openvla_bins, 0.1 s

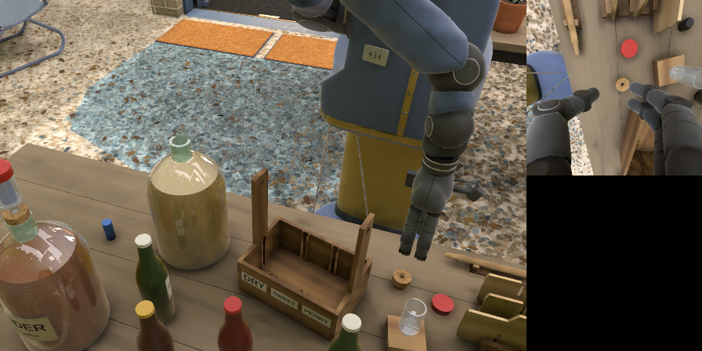R 315 127 953, 0 80 60, -47 53 -71, 49, tips 0 -37 177, 15 35 178, -15 35 178. Base. Camera 1560, 0 -76 -65

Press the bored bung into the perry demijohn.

126 138 132 129 120 123 83 128 128 128 128 128 128 128 128 128 128 128 128
